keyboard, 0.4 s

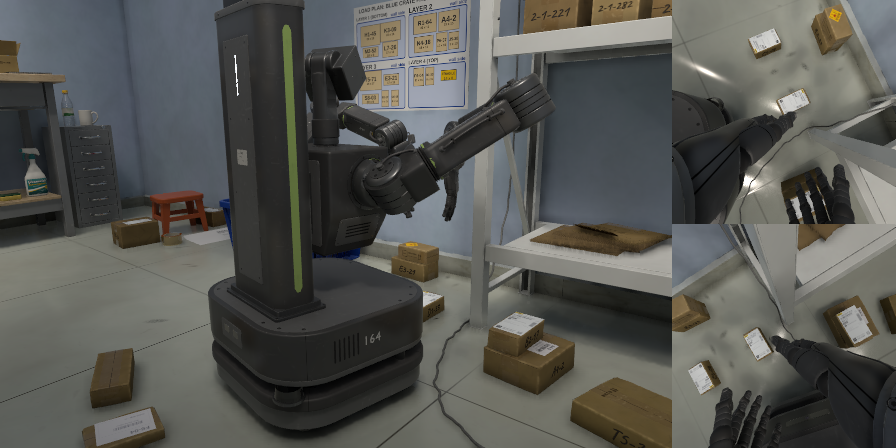R 262 246 1395, -68 55 48, 58 81 -11, 31, tips 58 74 73, 28 113 89, 5 121 93, -18 114 89, -39 96 78. L 253 246 1401, 80 55 -25, 44 -81 -39, 31, tips 57 -74 73, 28 -113 88, 5 -122 93, -18 -115 89, -40 -97 77. Base. Camera 673, -1 22 97, 100 3 0

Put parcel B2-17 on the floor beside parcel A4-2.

R> x1 B -34 -46 -11.3
